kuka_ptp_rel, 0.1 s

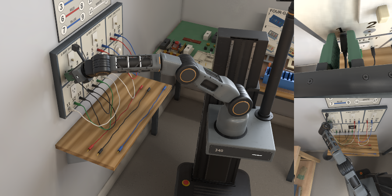R joints 73 47 42 -41 46 -129, 186 -716 340, -25 -81 -53, -95 30 0, 16. Torso joints 466. Base. Camera 1388 -235 1213, -78 -10 -62, -15 99 3

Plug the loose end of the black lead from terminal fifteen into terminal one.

PTP_REL {A1 -0.02, A2 -0.06, A3 0.10, A4 -0.05, A5 -0.02, A6 0.05}
GRIP(26.0)
SET_base({forward 0.0, left 0.0, turn_left 0.06})
